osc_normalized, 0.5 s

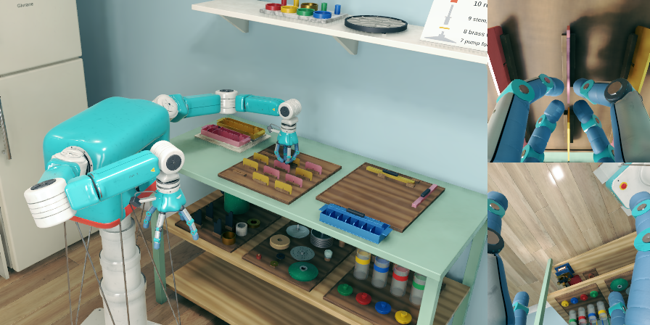R 391 -315 206, 0 0 -100, 0 100 0, 126, tips 0 -73 123, 72 0 123, 0 72 123, -72 0 123. L 470 501 62, -1 0 -100, -45 89 0, 17, tips 0 15 123, 15 0 123, 0 -15 123, -15 0 123. Base. Camera 989 -1382 1006, -31 84 -44, 93 36 2

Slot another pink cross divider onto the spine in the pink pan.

[0.000, 0.000, 0.000, 0.000, 0.000, 0.000, -1.00, 0.000, 0.000, 0.000, 0.000, 0.000, 0.000, 0.000, 0.000, 0.000, 0.000, 0.000, 0.000, 0.012, -0.005, -0.041, 0.000, 0.000, 0.000, 0.87, 0.000, -0.033, -0.001, -0.033, 0.000, -0.001, 0.000, 0.033, -0.001, 0.030, 0.000, 0.002, 0.000, 0.000, 0.000]
